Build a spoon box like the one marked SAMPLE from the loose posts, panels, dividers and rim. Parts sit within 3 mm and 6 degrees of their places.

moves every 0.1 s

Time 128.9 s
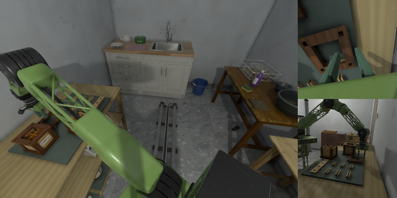C539 R298681413500600500402500520042e380552365

hold
hold
hold
R500506500
R500512500
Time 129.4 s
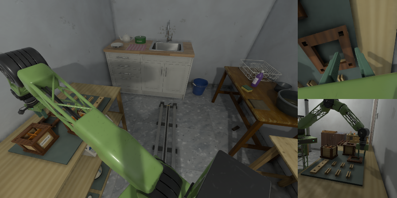C539 R298682413500600500402500520042e380552365

R499514500
R500510500
R500505500
R500502500
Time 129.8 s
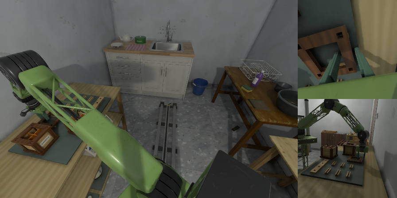C539 R298686413500600500402500520042e379555365

R500500500501500500460
R500500500501500500460
R500500500500500500460
hold
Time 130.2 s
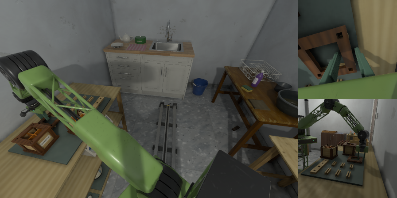C539 R298686413500600501402500520042e379555365

hold
hold
R500500500500500500463
hold
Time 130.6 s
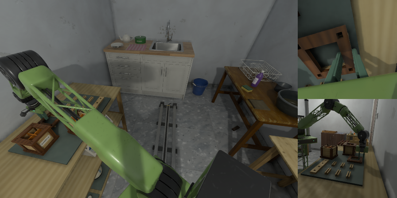C539 R298686413500600500402500520027e379555365

hold
hold
hold
hold
R500491500
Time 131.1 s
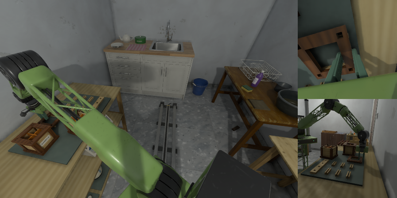C539 R298686413500600500402500520027e379555365

R500481500
R501465499
R500454500
R500447500
